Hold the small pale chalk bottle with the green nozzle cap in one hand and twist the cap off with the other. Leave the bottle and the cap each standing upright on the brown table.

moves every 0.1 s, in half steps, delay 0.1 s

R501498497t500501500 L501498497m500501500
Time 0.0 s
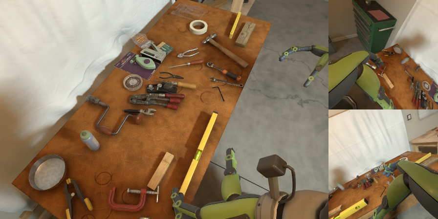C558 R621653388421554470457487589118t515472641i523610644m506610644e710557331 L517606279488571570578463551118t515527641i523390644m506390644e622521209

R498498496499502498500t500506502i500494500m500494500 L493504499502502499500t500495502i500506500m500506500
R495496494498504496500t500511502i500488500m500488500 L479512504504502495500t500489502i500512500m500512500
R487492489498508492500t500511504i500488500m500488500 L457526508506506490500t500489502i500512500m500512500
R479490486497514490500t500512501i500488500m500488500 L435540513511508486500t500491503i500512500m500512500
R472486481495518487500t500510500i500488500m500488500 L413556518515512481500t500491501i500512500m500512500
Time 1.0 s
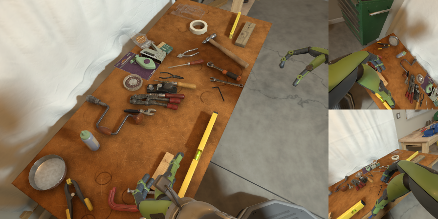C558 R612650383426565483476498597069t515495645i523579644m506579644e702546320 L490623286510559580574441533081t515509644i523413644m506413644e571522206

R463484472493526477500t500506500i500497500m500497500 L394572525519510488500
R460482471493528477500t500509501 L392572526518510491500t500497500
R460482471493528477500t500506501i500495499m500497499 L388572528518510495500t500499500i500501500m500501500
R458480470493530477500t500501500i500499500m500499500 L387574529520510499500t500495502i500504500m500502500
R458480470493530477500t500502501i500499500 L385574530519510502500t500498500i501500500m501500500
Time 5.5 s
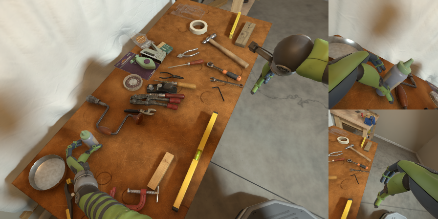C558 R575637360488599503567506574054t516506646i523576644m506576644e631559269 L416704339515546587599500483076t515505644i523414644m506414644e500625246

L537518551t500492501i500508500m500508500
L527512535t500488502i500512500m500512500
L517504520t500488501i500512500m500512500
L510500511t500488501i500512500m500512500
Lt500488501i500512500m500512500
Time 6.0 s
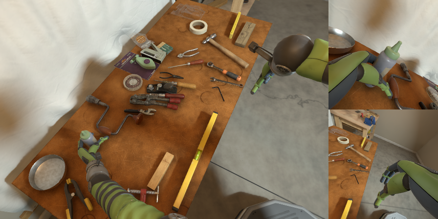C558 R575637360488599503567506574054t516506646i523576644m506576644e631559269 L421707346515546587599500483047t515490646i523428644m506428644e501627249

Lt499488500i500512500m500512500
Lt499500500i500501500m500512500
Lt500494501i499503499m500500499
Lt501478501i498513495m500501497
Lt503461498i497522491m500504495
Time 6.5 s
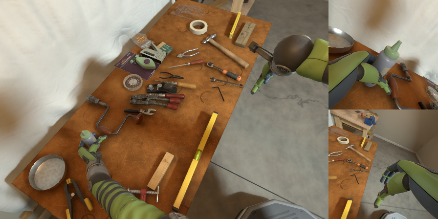C558 R576637360488599503567506574054t516506646i523576644m506576644e631559269 L421707346515546587598500483028t515480647i523437643m506439643e501627249

Lt503461496i498522491m500508496
Lt503464495i498521493m500508498
Lt503466494i498517496
hold
Lt503470494m499506498
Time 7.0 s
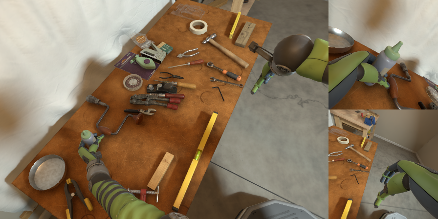C558 R576637360488599503567506574054t516506646i523576644m506576644e631559269 L421707346515546587599500483013t514470649i523441640m506444641e501627249

hold
R501498497500502500500 L504490498e501496506
R500500496 L504476498e500480504
R497500495 L505450497
R497502495 L508420498
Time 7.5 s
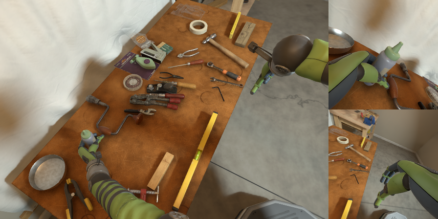C558 R575638360488599503568506573054t516506646i523576644m506576644e630559269 L421704346516546587599499483013t513470649i522441641m506444641e501624249

R495502491499502498500 L524400499t506469494
R493504490 L551396499
R490506489 L584410502500502500500
R490506489501502497500 L613438501500506500500i498517496
R487506489501504497500 L632466502500510500500
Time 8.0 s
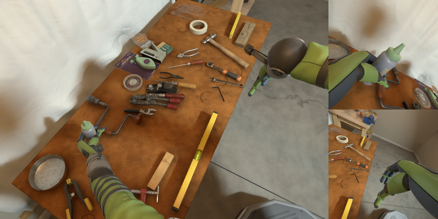C558 R573639358489599503568506573054t516506646i523576644m506576644e629561269 L432687346516546587598500483012t514469649i523440641m506444640e501600244

R486508487498504496500 L640484502502514499500
R483510484498504496500 L640492502502516499500
R480510483498504496500 L640496502502516499500
R479510481498504496500 L640496502501518497500e512460501
R477512481498506496500 L640496502501518497500e512466501
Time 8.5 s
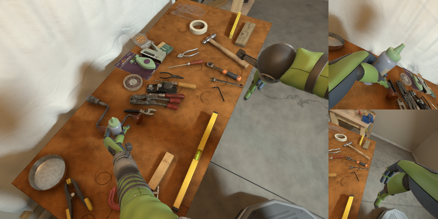C558 R569641355492600502571504571054t516506646i523576644m506576644e626566270 L460685347524545586596500473013t514469649i523440641m506444641e504587244

R477514481498506496500 L640496500501518497500e511470499
R474514480498506496500 L640496502502518499500e511474503
R477514481498506496500 L641496504502520499500
R477512481498506496500 L641496504502520499500t506469494i498517496
R479512481500506496500 L639496503501520497500
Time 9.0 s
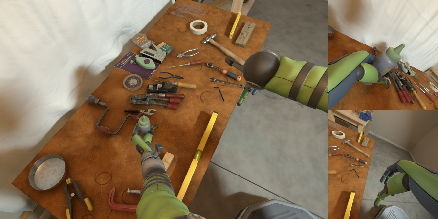C558 R564644352495600501574503567054t516506646i523576644m506576644e623573272 L488685347535544583592499462013t514469649i523440641m506444641e507581246

R479510481 L639496503501520497500e509490513
R480510483498504496500 L639496503501520497500
R483510484498504496500 L640498502502520499500
R484510486 L640496502502520499500
R485508488499504498500 L640498502502520499500e507502528
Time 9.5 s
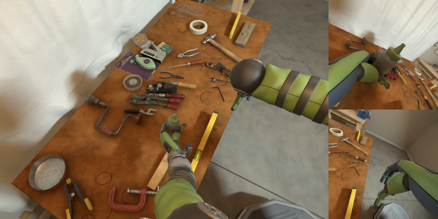C558 R560647349498600501576501565054t516506646i523576644m506576644e620580274 L517685348546543578586498450013t515469649i523439642m506444640e509579250

R486506485499504498500 L640498502501518497500e508506529
R486506487 L639498503501518497500e508510534
R489506488499502498500 L639498503502516499500e511510539
R491506491499502498500 L636496502502516499500e514512545
R494504492499502498500 L629496501502514499500e514514545
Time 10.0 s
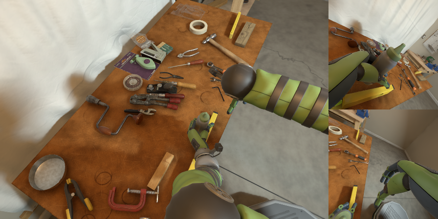C558 R557648347499600500577500563054t516506646i523576644m506576644e619586277 L545685348555542572580498440013t515469649i523439642m506444640e511580257

R494504492 L614496502e516514544
R496504493 L593496502500508500500e515514537
R496502493500502500500 L570496500500506500500t506469494i497516496
L546498499
L526498498
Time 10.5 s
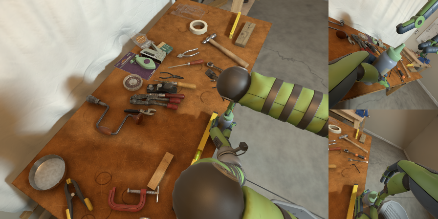C558 R555649345500600500578500563054t516506646i523576644m506576644e618589278 L563685349560541569576498436013t516469649i522439642m506445640e514582264

hold
hold
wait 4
L500498500t503469494i499516497m500504499
R504498495
hold
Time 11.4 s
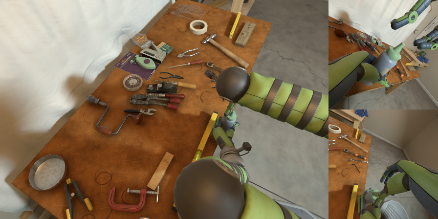C558 R555649345500600500578500562054t516506646i523576644m506576644e618589279 L564685349560541569576497435013t515469649i523438642m506445641e514582265

hold
R504498498
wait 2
R505512497 L504498498501500497500
R507530496 L508498498501500493500
R506550495 L508496498500500491500
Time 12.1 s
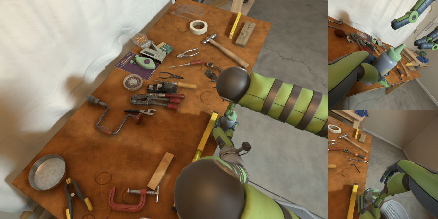C558 R555650345500600500578500562054t516506646i523576644m506576644e618589278 L564685349560541569576497435013t514469649i524438643m506444641e514583264

R506558495 L511496499499500489500
R504556495 L509494500500500491500
R504544495t499503500i500497500m500497500 L508496498500500491500
R504528498t499509501i500492500m500492500
Rt500512501i500488500m500488500
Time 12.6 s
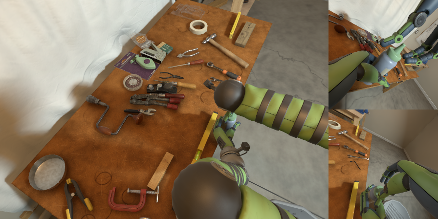C558 R555661345500600500578500562051t515508646i523574644m506574644e616592276 L566684349563536569576492435013t514469649i524438643m506444641e513584264

R504504498t500512500i500488500m500488500
Rt500498500i500488500m500488500 L502496499
Rt500507501i499496499m500498499
Rt501523501i498488495m500494496
Rt502543499i497483492m500493495
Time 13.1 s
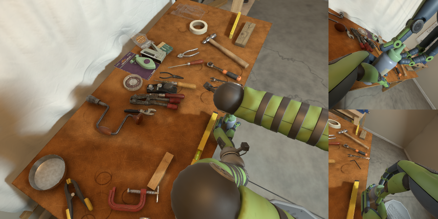C558 R556662345500600500578500562037t515511646i523564644m506563644e616592276 L566684349563536569576491435013t514468649i524438643m506444641e513584264

Rt503546497i497478491m500489495
Ri497476490m500486494
Ri497475490 Lt507470494i497518495
hold
hold
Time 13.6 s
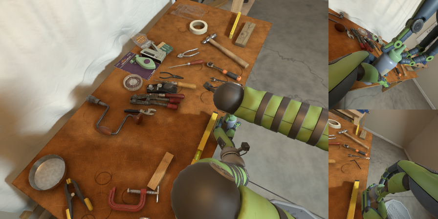C558 R555662345500600500578500562033t515517648i524565644m506566644e616592276 L566684349563536569576491436013t515469649i523439642m506444641e513584264

R504502498500486500500
R505502497499472498500
R505500497500452500500
R505500497500438500500
R505500497500424500500
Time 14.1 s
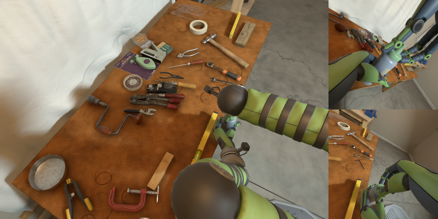C558 R555662345500600500564501577032t517517648i524565644m506564644e617584270 L566684349563536569576491436012t516469649i523439642m506445641e513584264

R505502497502410499500
R505502497502392499500t497542496m500488495
R504500495502376499500t494540496m500489495
R506500495501366502500t493538496i497476490
R506502495501364502500
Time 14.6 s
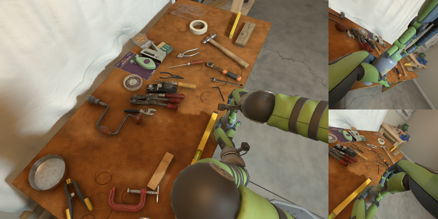C558 R556661344501600499498501600032t513518648i524565644m505566644e626565264 L566684349563535569576491436012t516469649i523439642m506445641e513584264

R507502496501370502500t503534497i496478491
R506502495501378502500t506532498i496480492 Lt504469494i498516496m500503499
R506502495501388502500t507530499i496481493m500487495
R507502496499396503500t507529499m500488495
R505500497498400501500t505528500i497482494m500489496e609514682
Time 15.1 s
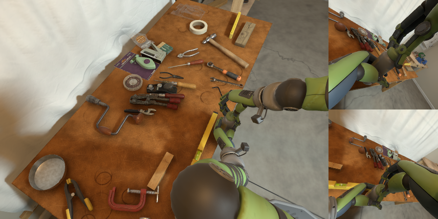C558 R556662344501600500425501566033t513517647i523565644m505566644e645552289 L566685349563535569576491436011t513467649i523439642m506444641e513584264

R504500500498404501500e605540678
R504500500498406501500
R504500500499406503500t503529499i497481493m501489496
R505500502498400501500t503531498i497480492e578620651
R506498504496388502500t503533498i497479492m501488496
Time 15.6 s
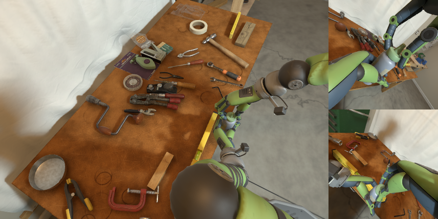C558 R556662344501600501400501506034t514517647i523565644m506566644e664563321 L566685349563535570576491436010t513467649i523439642m506444641e513585264

R506498504496378502500
R506498504496370502500i498480493
R506500504496376502500t503531499i498481493 Lt507471493
R505502502496392502500
R506502499496422502500t504529500i497482494m500489496
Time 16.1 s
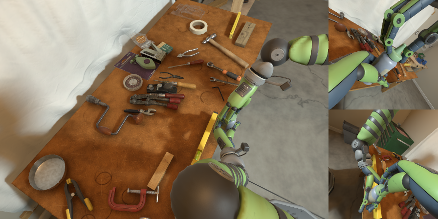C558 R556661345500600501428501430033t514517647i523565644m506566644e661591334 L566684349563535569576491436014t513470648i523438642m506444641e513584264

R506502499498454501500
Rt504528499 Lt507468494i497517496
Rt503530499
Rt503532498i498480492m500488495
Ri498480493 L502498499
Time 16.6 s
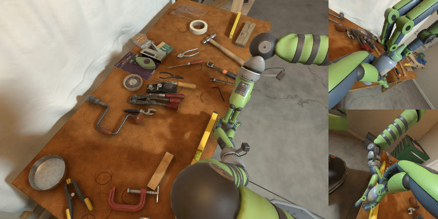C558 R556661345499600501443500418033t515517647i523565644m506566644e655596332 L566684349563535569576492436015t513470648i522438642m506444641e513584264

R504502495499500498500t502524500i498485495m500491497
R504502495499504498500t501508501i499495499m500497499
R504502495499512498500t500499500i499501500m500501500
R504502495500528500500t500499500i499502500
R505502497500544500500t501499500i499502500m500502500
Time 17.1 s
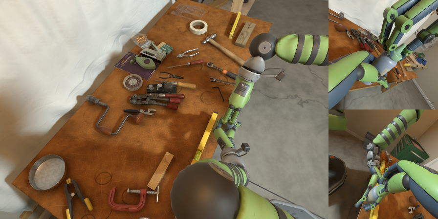C558 R556661345500600500439500421038t514514647i523567644m506567644e656595332 L566684349563535569576492436015t514470648i522438642m506444641e513584264

R505500497498572501500t501499500i500503500m500503500
R504500498498598501500t502496500i500506500m500506500
R503498496498616501500t501495500m500506500
R503498496501624502500t501495500m500503500
R504496498501618502500t500498500
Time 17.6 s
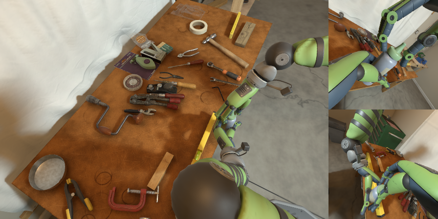C558 R556662344501600500404501473050t515508647i523573644m506574644e667576331 L566684349563536569576491435015t515471648i522438642m506445641e513584264

R504494498501608502500 L501498497
R504494503501598502500t500501500
R504492503501594502500
R504492503503592501500e406434339
R501490502503592501500e404458338
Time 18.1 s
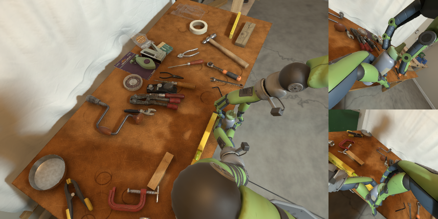C558 R557662344501600498409502542050t515508647i523573644m506573644e654554305 L566684349563536569576491435015t515471648i522438642m506445641e513584264

R501490502504596500500e399486334
R500492500504604500500
R500492500504614500500
R499490498504626500500
R499490498504634498500
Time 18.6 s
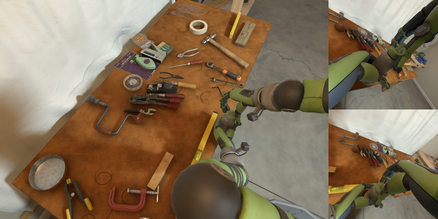C558 R557662345500600498461502592050t515508647i523573644m506573644e634556273 L566684348563536569576491435015t515471648i522438642m506445641e513584264

R498492496504640498500
R498496496504640498500
R499498494503634496500
R500500491501624497500i500498500m500498500
R502500490501602497500i500492500m500492500
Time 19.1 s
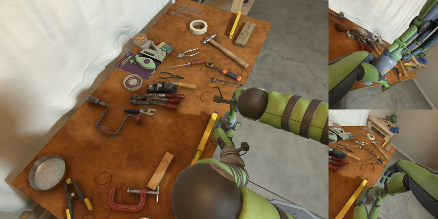C558 R556660346499600500552500585050t515508647i523573644m506573644e619578267 L566684349563536569576491435015t515470648i522437642m506445641e513584264

R504500491499576498500i500499500m500499500
Rt500508501i500495499m500498499
R504500494497514499500t500502500i500496500m500496500
R503500496499488498500t500507500 Lt504468494m500504498
R503500496499468498500t500496499i500496500m500495500
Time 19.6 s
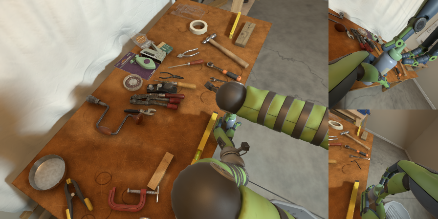C558 R556661345500600500575500566039t515511647i523566644m506566644e617589274 L566684349563536569576491435015t515470648i522438642m506445641e513584264

R504498498500442500500t500503500m500499499
R504496498500414500500t500512501i499492497m500497498
R504496498500388500500t500524501i499488495m500495497
R505496497500370500500t501525501i499486495m500494498
R504498495500360500500t501525501i498483495m500493498
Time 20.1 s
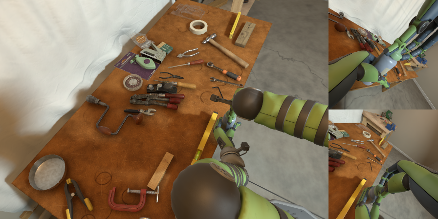C558 R556661345501600499526501596034t514515647i523565644m506563643e622571264 L566684349563536569576491435014t515470648i522437642m506445641e513584264

R503498496501356502500t502524501m500492498
R503500496501362502500i498482494
R502500495501372502500
R502500495499384503500
R503498496499394503500
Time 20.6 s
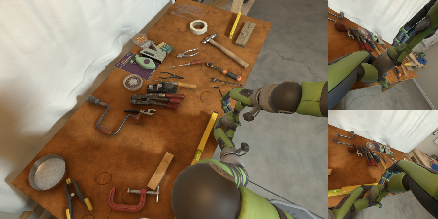C558 R556661345502600500438501579033t514516647i524565644m506563643e640553281 L566685348563535569576491436014t513470648i522438642m506444641e513584264

R502498499499400503500e608506680
R502498499499404503500e604532676
R502498499498406501500
R504498498496406502500t504522500e592588666
R504498500496404502500
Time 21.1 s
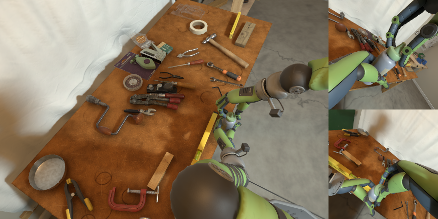C558 R556661344501600502403501522033t513516647i524565644m506563643e660558314 L566684348563535570576491436014t513470648i522438642m506444641e513585264

R504496500496396500500
R504496500496386500500
R505498502496382500500
R505498502494382501500
R507496501494398501500
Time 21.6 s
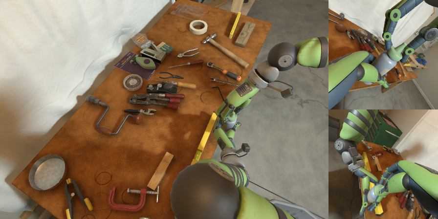C558 R555660345500600502414501448033t514515647i524564644m506562643e664584334 L566684348562535570576492436014t513470648i522438642m506444641e513584264

R508494498496420500500
R508486498496444500500 Lt504465493i497525491m499507497
R507480496497464499500
R507480496496478497500t505524501
Rt504523501i497483494
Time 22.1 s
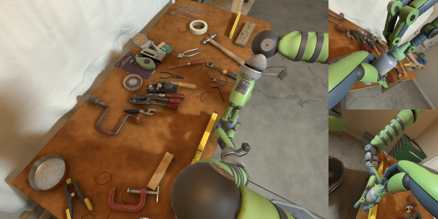C558 R556657345499600500442500418033t515515647i524564644m506562643e655594331 L566684349563536569576492436012t511469648i522440640m506445640e513584264

R506492499499496498500t503516501i497487496m500496499
hold
hold
R504498498m500496498
hold
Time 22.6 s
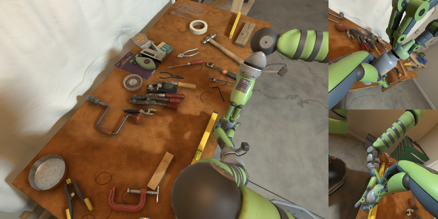C558 R556657345500600500444500417033t517515647i522565644m506562643e654594331 L566684349563536569576491435011t511469648i522440640m506445640e513584264

hold
R505488504500506500500 L488498499
R506480515500512500500 L469498500
R512480537500522500500t500516501 L437498501500498500500e485496467
R516486557500530500500 L413498502e483494457
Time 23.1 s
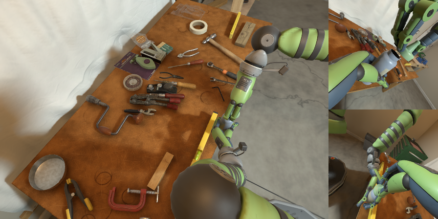C558 R556655347500600500439500420033t517515647i522565644m506562643e655593331 L561684349563536569576491435011t511469648i522440640m506445640e512583262

R520496573500538500500 L389496503500496500500e482494451
R520502579500542500500 L374498504500496500500e481494449
R521506581500546500500 L362498503500494500500e481498449
R522508578501548502500 L360498502499494498500e481504454
R520512573501548502500 L360496502499492498500e483506459
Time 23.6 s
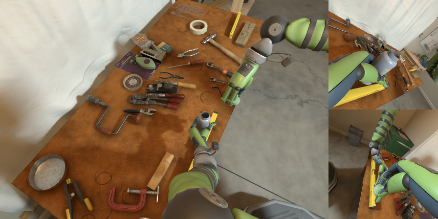C558 R560655362500600499419500441033t516515647i522565644m506562643e661593335 L536684350561535571578490438011t511469648i522440640m506445640e508582251

R520516570501548502500 L360496502
R518522565500548500500 L360498502500492500500
R519528562500548500500 L358500503
R516534557502548499500 L362506503502494499500
R516542553503548501500 L369516502502494499500
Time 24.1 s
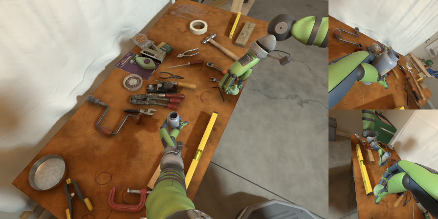C558 R563660376500600499404500471033t516515647i522565644m506562643e667592337 L508685351559535573580489441011t511469648i522440640m506445640e505585246

R514548545501548502500 L388536501
R513556538501548502500 L411556501
R511564530500548500500 L440568502
R508568525500548500500 L464572500e485580510
R506574517500548500500 L484566499
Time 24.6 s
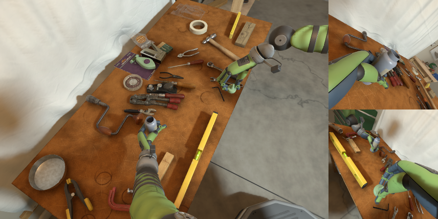C558 R565672384500600499400500505033t516515647i522565644m506562643e669591338 L490696352558534574581489442011t511469648i522440640m506445640e502598247

R506578512503548501500 L495558498
R505586506503548501500t500516501 L502544499
R504592503503544501500t500519500i499485495m500495498 L502530499
R503598501500536500500t500522500i499484494 L502516499
R504598498500524500500t502524500i498482494m500494498 Lt504475496i499517496m500505499
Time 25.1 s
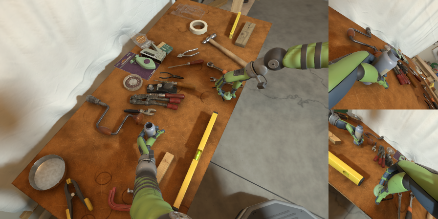C558 R565690386500600500407500536033t514515647i523564644m506562643e663590335 L489705352558534574581489442011t511469648i522440640m506445640e501607248

R502592499t502517501i498487496m500496499 Lt501491499i500506499m500502500
R502584499t503515501 L504500498499500498500t500501500i500499500m500499500
R501570497 Lt500501500i499499500
R504558498 Lt500501500i499499500m500498499
R502542499 Li499499500m500498500
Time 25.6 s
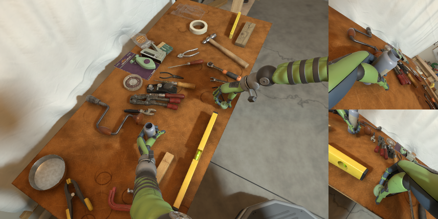C558 R565707386500600500409500541033t514515647i523564644m506562644e658600335 L489705352558534574581489442018t511473648i522437641m506443641e501607248

R504530498 Lt501507500i500494501m500492501
R504516498 Lt502518499i501484502m500483502
Lt504528496i501475502m500477502
R502500499 Lt503527495i501475501m500479502
Rt503519501i498485495m500495498 Lt502519495i500482500m500483501
